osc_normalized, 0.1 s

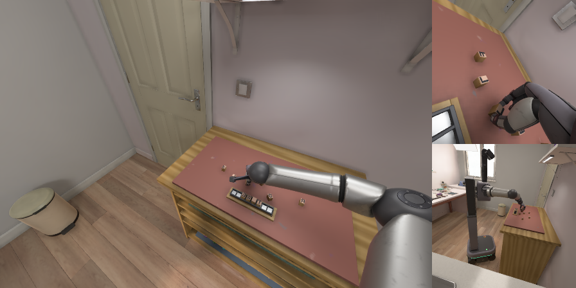R 540 -142 890, 0 0 -100, 99 -14 0, 8, tips 13 24 104, 13 53 105, 6 37 60, -9 34 53. Base. Head 0 40. Camera 136 -2 1443, 76 0 -64, 0 -100 0

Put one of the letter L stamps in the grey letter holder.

[0.001, 0.000, 0.038, 0.000, 0.000, 0.000, 1.00, 0.000, 0.000, 0.000, 0.000, 0.000, 0.000, 0.000, 0.000, 0.000, 0.000, 0.000, 0.000, 0.000, 0.000, 0.000, 0.000, 0.000]
